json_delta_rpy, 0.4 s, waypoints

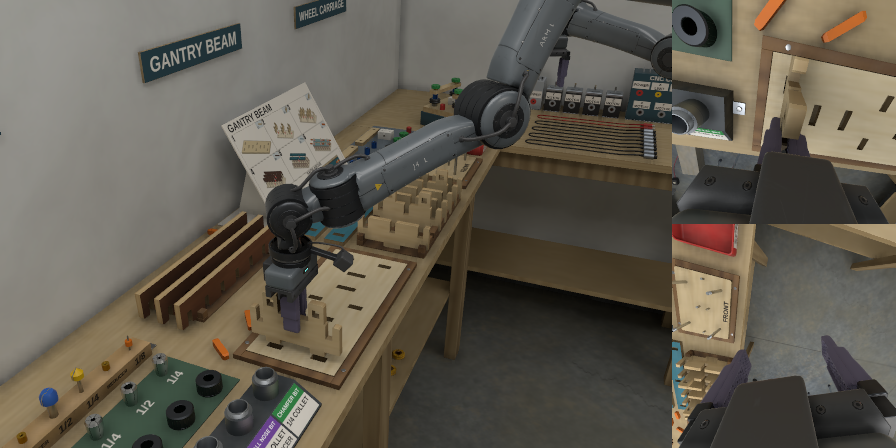R 534 -197 1125, 0 0 -100, -43 -90 0, 94. L 90 728 928, 0 -1 -100, 64 -77 1, 11. Base. Camera -703 1037 1551, 80 -39 -46, -44 -90 -1

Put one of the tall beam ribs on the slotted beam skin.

{"right": {"position": {"x": -0.1, "y": 0.1, "z": -0.3}}, "left": {"position": {"x": -0.9, "y": -0.1, "z": -10.5}, "rotation": {"roll": 0.2, "pitch": 0.5, "yaw": -0.5}, "grip": 0.00}, "base": {"forward": 0.0, "left": -0.2, "turn_left": 0.0}}
